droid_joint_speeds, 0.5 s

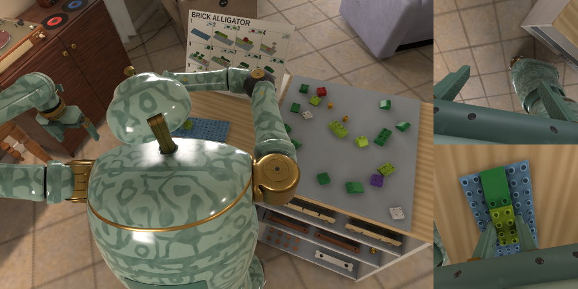R joints 114 0 -96 86 -119 101 -25, 516 72 25, 1 1 -100, 98 -19 1, 30. L joints 54 126 -9 140 161 -100 65, 334 353 196, 0 0 -100, 0 -100 0, 110. Torso joints 107. Base. Camera -157 -180 857, 56 11 -82, 5 -99 -11

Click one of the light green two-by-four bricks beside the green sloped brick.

[0.04, 0.02, 0.02, 0.04, 0.01, 0.02, 0.02, 0.59, 0.02, 0.01, -0.01, 0.01, 0.01, 0.00, 0.00, 0.00, 0.000, 0.000, 0.000, 0.000]
